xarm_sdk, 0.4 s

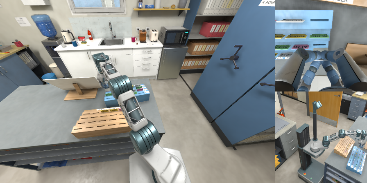R 651 367 173, 12 7 -99, 59 79 13, 3, tips 0 -10 157, 10 0 158, 0 11 157, -12 0 156. Base. Camera 22 155 703, 71 -6 -70, -9 -100 0
arm.set_servo_cartesian([651.0, 366.9, 173.4, 172.5, 3.0, 142.9])
arm.set_gripper_position(15)
arm.move_thumb(0.0, -10.4, 157.2)
arm.move_index(10.4, 0.0, 157.8)
arm.move_middle(0.0, 11.4, 157.3)
arm.move_ring(-11.9, 0.0, 156.4)
base.move(0.0, 0.0, 0.0)

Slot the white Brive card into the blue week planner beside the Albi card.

arm.set_servo_cartesian([660.3, 363.5, 147.5, 172.4, 3.0, 142.8])
arm.set_gripper_position(0)
arm.move_thumb(0.0, -0.9, 152.4)
arm.move_index(-5.4, 0.0, 149.1)
arm.move_middle(0.0, -2.9, 149.6)
arm.move_ring(0.7, 0.0, 149.6)
